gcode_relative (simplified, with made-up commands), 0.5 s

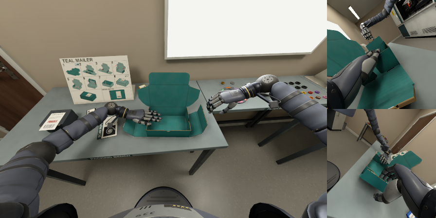R 487 -267 994, 0 30 -95, -3 95 30, 52, tips 15 13 124, 21 80 125, 4 80 125, -12 81 122, -28 83 110. L 492 96 859, -8 -49 -87, 3 87 -49, 27, tips 51 -105 74, 27 -144 97, 4 -150 106, -18 -144 98, -40 -124 84. Base. Head 0 48. Camera 127 0 1411, 67 0 -74, 0 -100 0

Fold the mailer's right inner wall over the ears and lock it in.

T1 G91 G1 X-2.1 Y6.9 Z-34.0 A8.2 B0.5 C-0.3 S52.0
T2 G91 G1 X0.0 Y0.0 Z0.0 A0.0 B0.0 C0.0 S27.0
T2 M100 (thumb) -1.7 -0.8 -0.1
T2 M100 (little) 0.0 -3.1 -4.9
